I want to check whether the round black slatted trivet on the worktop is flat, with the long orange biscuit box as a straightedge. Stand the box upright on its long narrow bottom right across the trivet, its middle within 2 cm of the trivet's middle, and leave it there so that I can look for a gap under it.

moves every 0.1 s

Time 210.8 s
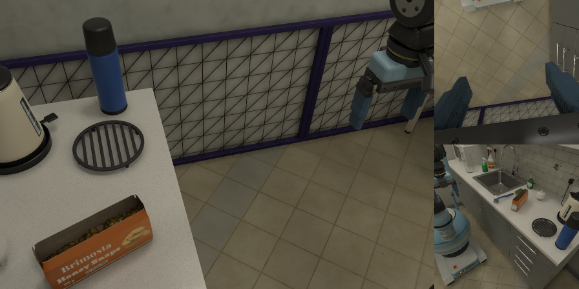C546 R574621385500600500403500474094e622548286

R500499500
R491501497500502500500
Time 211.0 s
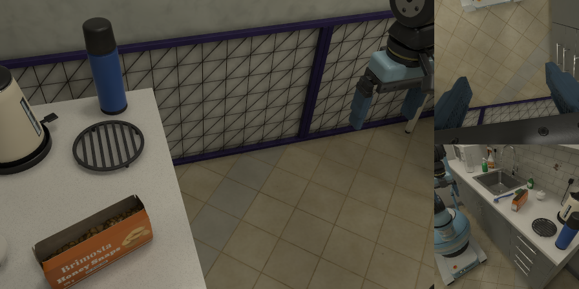C546 R573622385500600500403500475094e622548286

R476504494500506500500
R462507491500510500500
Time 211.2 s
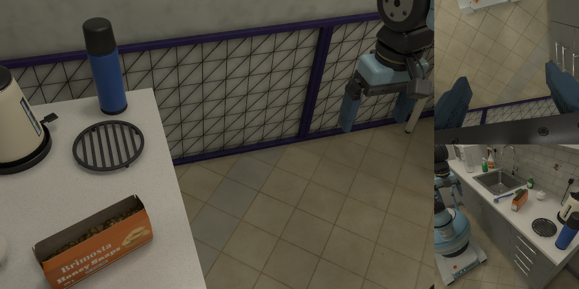C546 R567623383500600500402500480094e622548287

R453509490500512500500
R448509488500513500500
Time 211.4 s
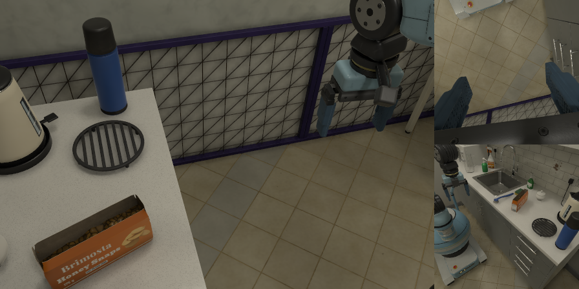C546 R557625381501600500401501489094e620547290

R447510487500514500500
R447510487500514501500
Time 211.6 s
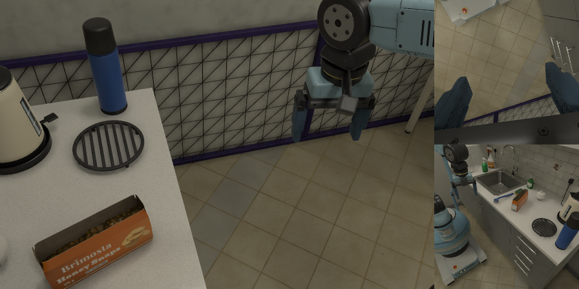C546 R546627379501600500400501499094e617546295

R447510488500513501500
R447510488500513501500
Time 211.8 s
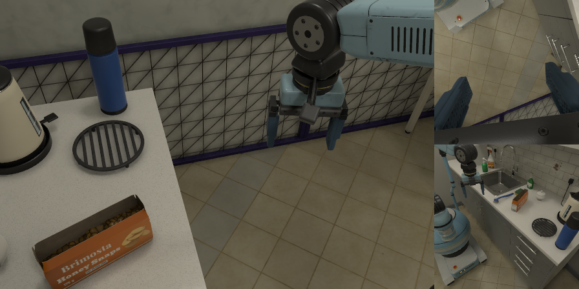C546 R535630377501600500400501509094e614545301

R447510487500514501500
R447510487500514501500
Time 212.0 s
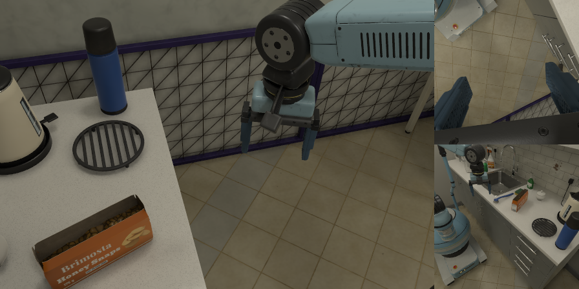C546 R524632374500600500402500519094e610544308

R448510488500513501500
R447510488500513501500
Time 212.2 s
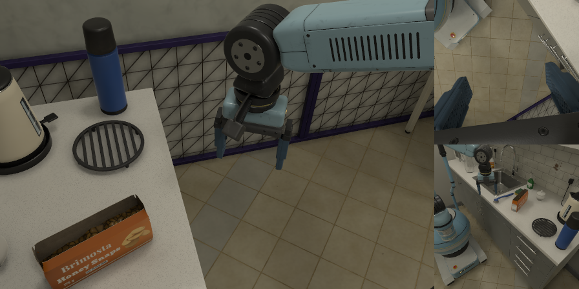C546 R515634372500600500403500526094e606544317

R447510488500514500500
R447510488500514500500
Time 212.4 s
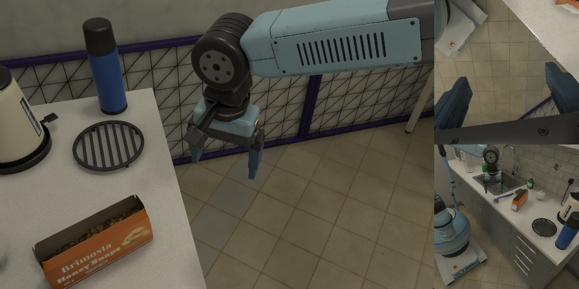C546 R501637370501600500408501538094e601545327

R448510488500513501500
R448510487500513501500
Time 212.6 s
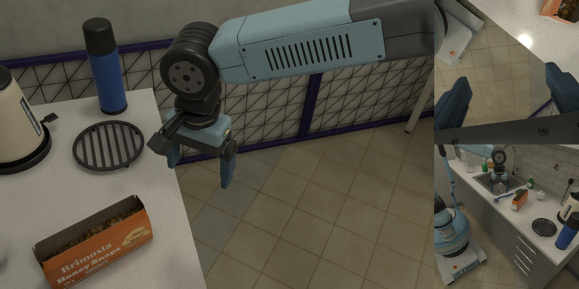C546 R490639367501600500411500546094e594546337

R447510487500514501500
R447510487500514501500
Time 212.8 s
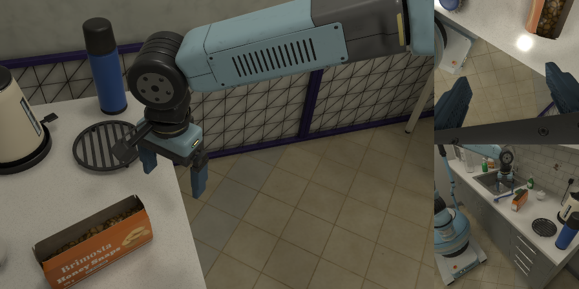C546 R479641365500600500417500555094e586549344

R448511488500513501500
R449513488500513500500
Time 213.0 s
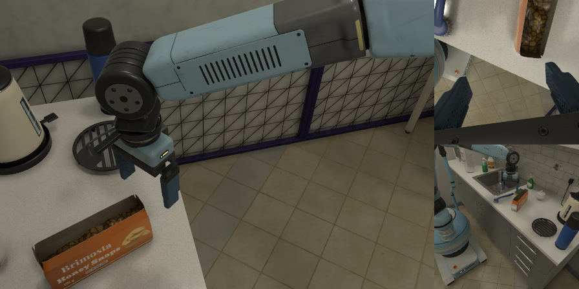C546 R468644363500600500422500563094e576553350

R449515488500514500500
R451519488500514501500
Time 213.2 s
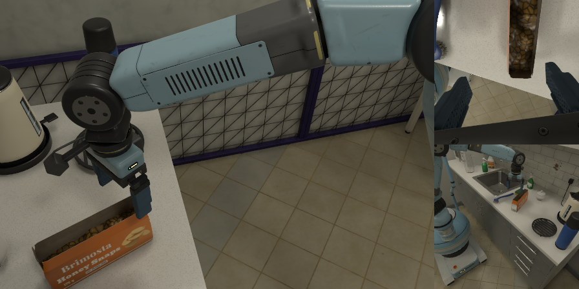C546 R457648360501600500429500571094e566558353

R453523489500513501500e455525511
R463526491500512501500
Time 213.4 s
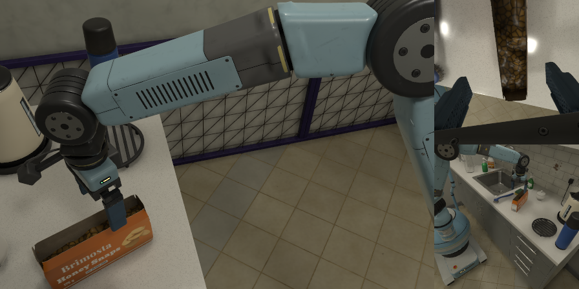C546 R448653358500600500436500577094e557563356

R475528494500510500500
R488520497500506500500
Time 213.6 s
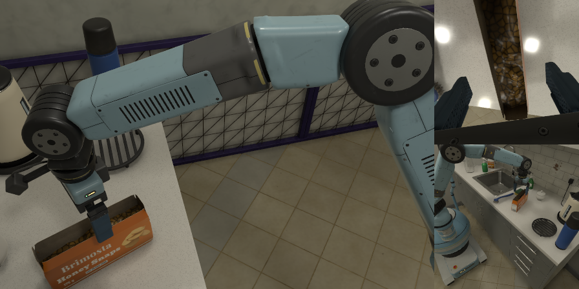C546 R443659357501600500442501581094e550567357

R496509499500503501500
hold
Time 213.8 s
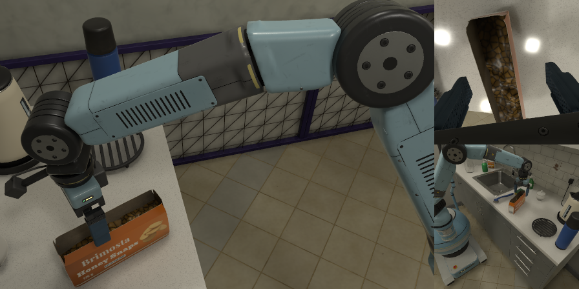C546 R443660357500600500443501582094e549568357

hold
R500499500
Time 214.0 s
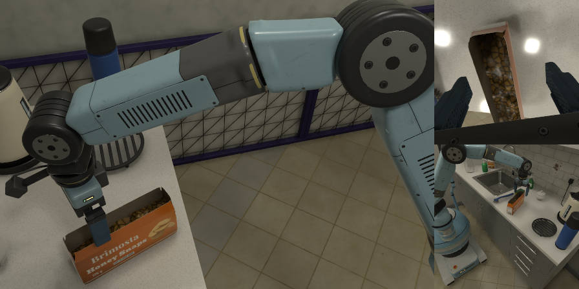C546 R443660357500600500443500582094e549568357

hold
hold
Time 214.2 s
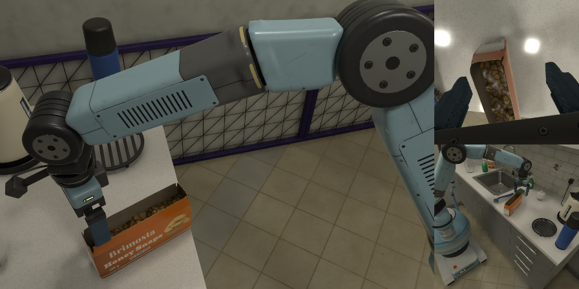C546 R443660357500600500443500582094e549568357

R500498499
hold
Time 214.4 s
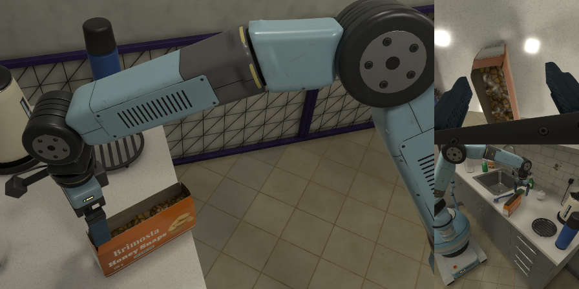C546 R443660357500600500443500582094e549568357

hold
R502498500
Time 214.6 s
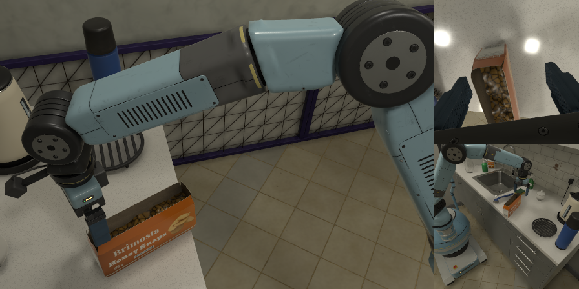C546 R443660357500600500443500582094e549568357

R512499504
R525501509
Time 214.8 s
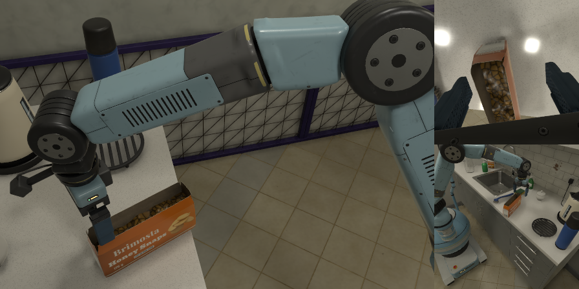C546 R446660358500600500443500582094e551567356

R538502514
R544505516500501500500e533482500
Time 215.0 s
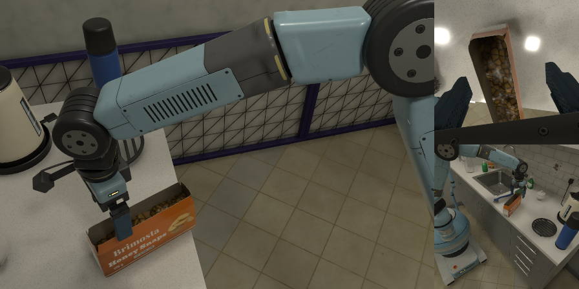C546 R452661360500600500443500582094e557563356

R539518514e524489503
R527532510
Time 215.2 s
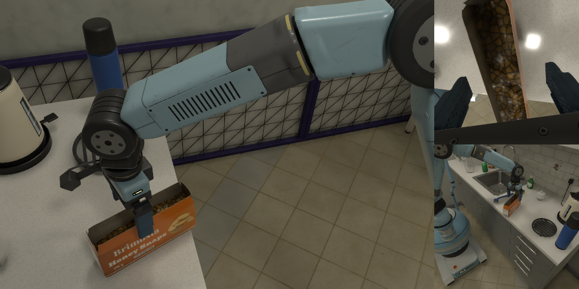C546 R462666364499600500444500583094e563560356

R514536504500500499500
R505531501
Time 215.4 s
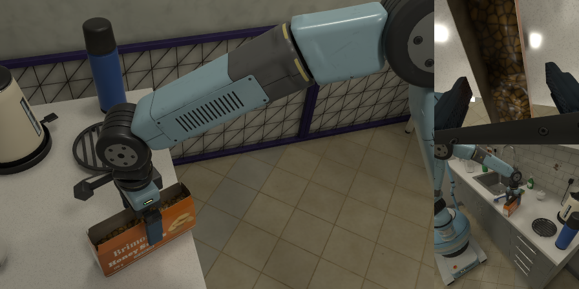C546 R465674365500600500443500582094e562561358

R501523499
R501515500
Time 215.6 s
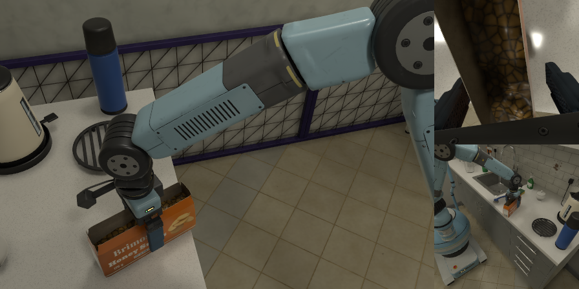C546 R465678365500600500444500583094e560563359

R500507499
hold
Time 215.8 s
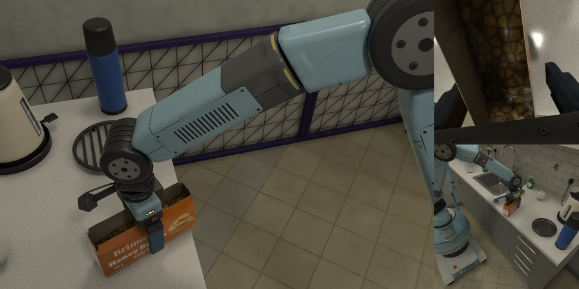C546 R465680365500600500444500583094e559563359

hold
hold
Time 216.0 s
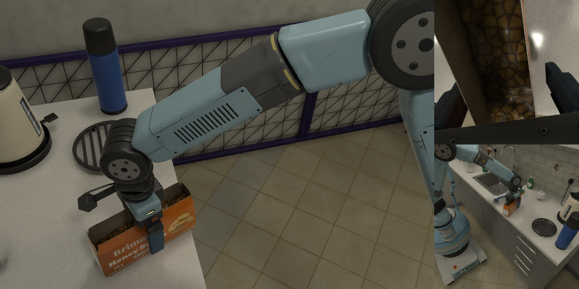C546 R465680365500600500444500583094e559563359

R500498500500500500462
hold
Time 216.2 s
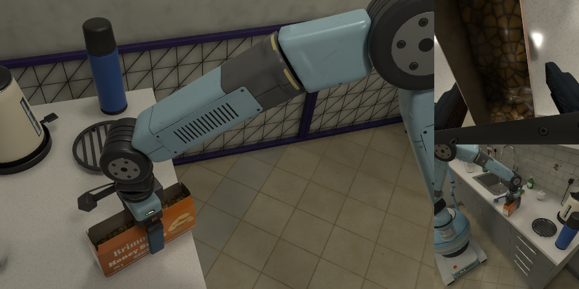C546 R465680365500600500444500583090e559563359

hold
hold
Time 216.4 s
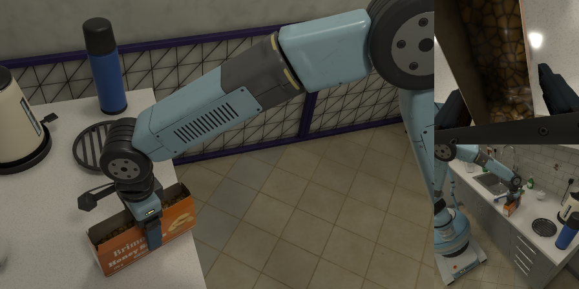C546 R465680365500600500444500583073e559563359

hold
hold
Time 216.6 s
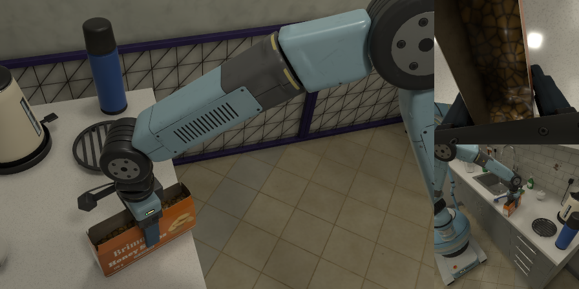C546 R465680365500600500444500583059e559563359

hold
hold
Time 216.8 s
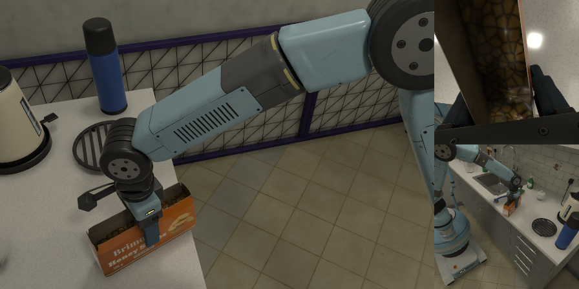C546 R465680365500600500444500583058e559563359

R500497499
R500488499
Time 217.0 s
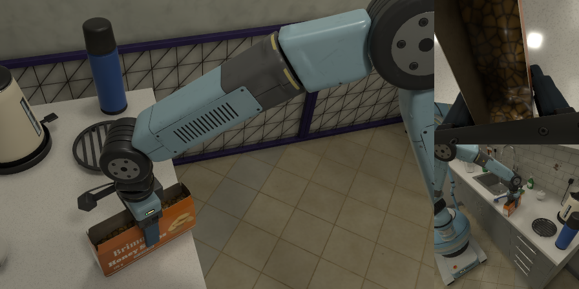C546 R465679365500600500444500583058e559563359

R500478499
R500472500
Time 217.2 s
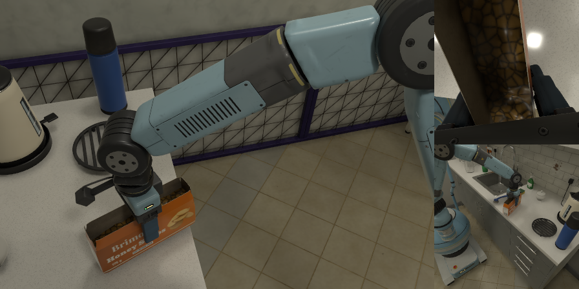C546 R464674365500600500444500583058e561562358

R500472500
R500481500e507496499
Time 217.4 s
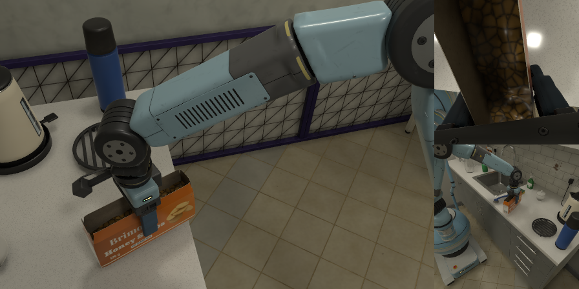C546 R464669365500600500444500583058e563560356

R501492499
hold
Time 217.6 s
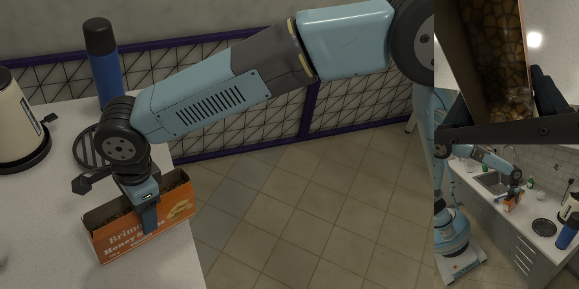C546 R465668365500600500444500583058e564560357

hold
hold
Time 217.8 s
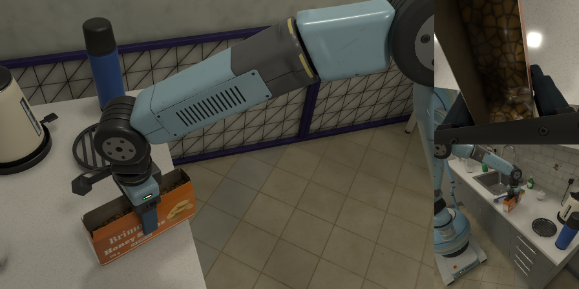C546 R465668365500600500444500583058e564560357

R495498510
R489498522
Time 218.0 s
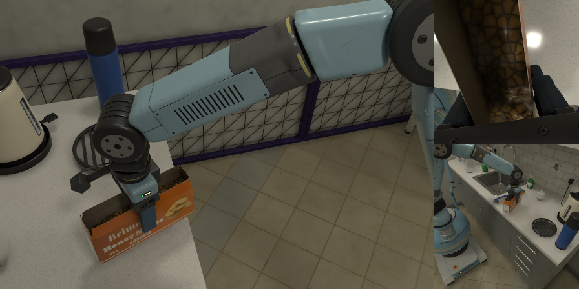C546 R463668367500600500444500583058e563561357

R483499537
R479499545
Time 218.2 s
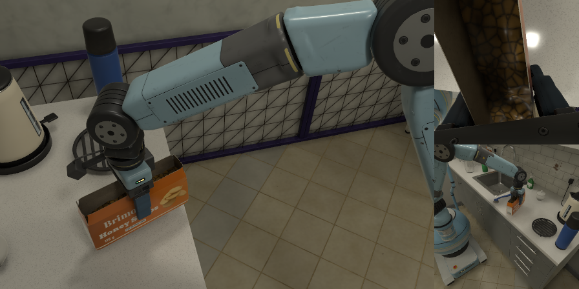C546 R460668376500600500443500583058e561563361

R476499551e482521527
R476498550e482524528
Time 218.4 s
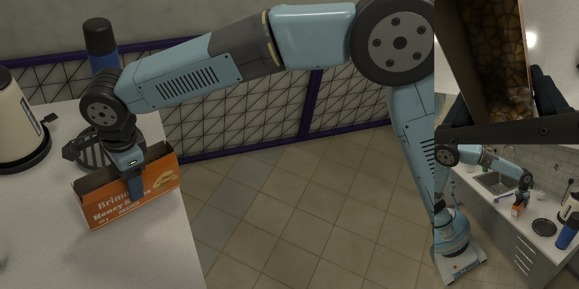C546 R455668387500600500444501583058e557567366

R476498551e481525526
R476499551e480526524
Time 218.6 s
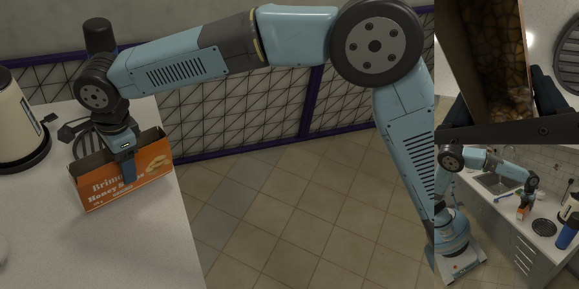C546 R450668398500600500443501582058e553573372

R476499550e479528524
R476499550e478531523
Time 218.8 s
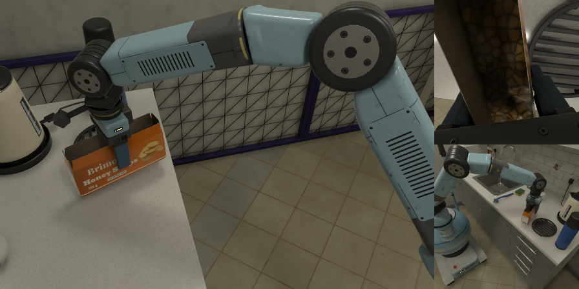C546 R445668408500600499444501583058e549579377

R476498550e477534522
R476499549
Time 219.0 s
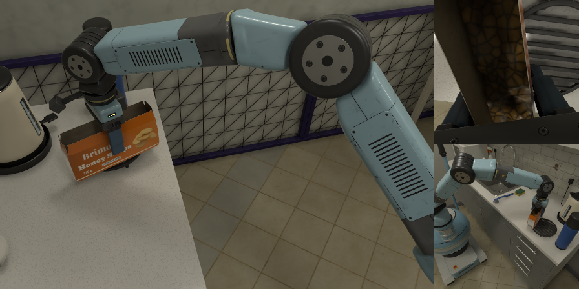C546 R440668419500600499443501583058e544586382

R478503546
R482508539
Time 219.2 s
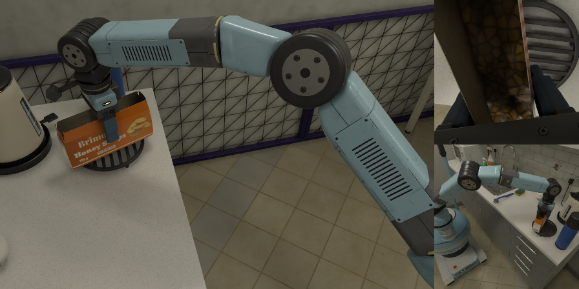C546 R436670429500600499443501582058e538594386

R488511526
R493512513
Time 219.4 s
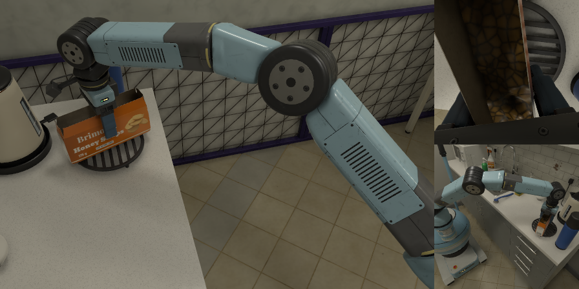C546 R433673433500600499443501582058e534601389

R498509504
R500506501
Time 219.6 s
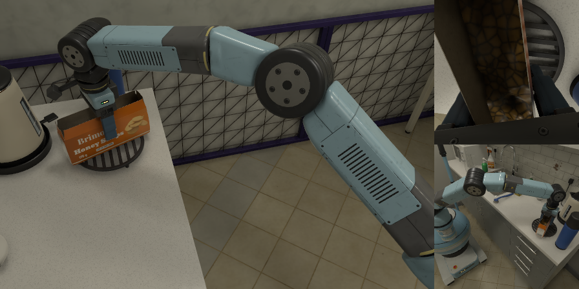C546 R433675434500600500443501583058e533603389

hold
hold
